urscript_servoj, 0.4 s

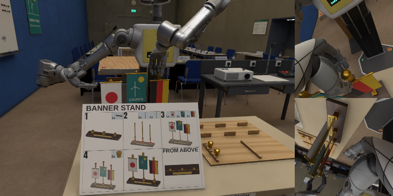R joints -10 53 20 89 -53 100 -76, 407 -427 293, 23 91 33, -10 36 -93, 104, tips 9 -10 133, 25 112 135, 7 113 135, -11 113 131. L joints 115 26 -119 84 -15 72 56, 471 -69 310, 1 2 -100, 97 23 1, 32, tips 15 -26 134, 25 -74 135, 7 -75 136, -12 -75 131. Torso joints 789. Base. Camera 1481 -293 509, -94 15 -31, 15 99 2
servoj([-0.1733, 0.9196, 0.3538, 1.5466, -0.9279, 1.7494, -1.3322]) # right
rq_move(0) # right
set_thumb([0.009, -0.010, 0.133]) # right
set_index([0.025, 0.112, 0.135]) # right
set_middle([0.007, 0.113, 0.135]) # right
set_ring([-0.011, 0.113, 0.131]) # right
servoj([2.0109, 0.4499, -2.0787, 1.4603, -0.2685, 1.2632, 0.9801]) # left
rq_move(177) # left
set_thumb([0.015, -0.026, 0.134]) # left
set_index([0.025, -0.074, 0.135]) # left
set_middle([0.007, -0.075, 0.136]) # left
set_ring([-0.012, -0.075, 0.131]) # left
set_torso([0.789])
set_base([0.000, 0.000, 0.0000])

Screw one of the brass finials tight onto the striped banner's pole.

servoj([-0.1726, 0.9211, 0.3548, 1.5454, -0.9259, 1.7507, -1.3312]) # right
servoj([2.0693, 0.6757, -2.1687, 1.8480, -0.0822, 0.5699, 1.5279]) # left
rq_move(176) # left
set_thumb([0.014, -0.026, 0.134]) # left
set_torso([0.787])
set_base([0.000, 0.000, -0.0001])
